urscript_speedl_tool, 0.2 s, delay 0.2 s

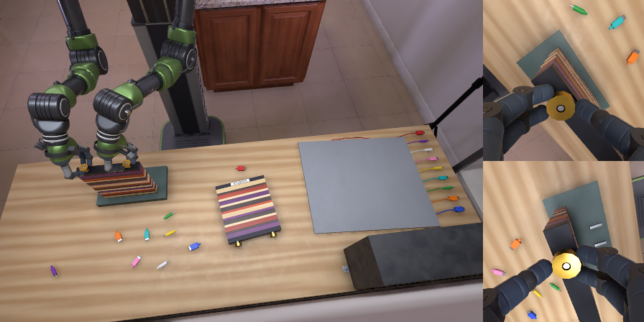R -525 790 399, 0 100 0, 12 0 99, 22, tips 0 -19 144, 12 21 146, -12 20 146. L -387 790 414, 0 100 0, -56 0 -83, 22, tips 0 20 143, 12 -18 146, -12 -21 146. Base. Camera 1923, 0 88 47, 100 0 0

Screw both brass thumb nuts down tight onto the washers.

speedl(in_tool([0.002, -0.002, -0.002, 0.00, 0.00, 0.00]), a=5) # right
rq_move(215) # right
set_thumb([0.000, 0.000, 0.000]) # right
set_index([0.000, -0.006, 0.000]) # right
set_middle([0.000, 0.000, 0.000]) # right
speedl(in_tool([0.000, 0.000, 0.000, 0.00, 0.00, 0.00]), a=5) # left
rq_move(243) # left
set_thumb([0.000, -0.005, 0.001]) # left
set_index([0.000, 0.005, 0.000]) # left
set_middle([0.000, 0.000, 0.000]) # left
set_base([0.000, 0.000, 0.00])
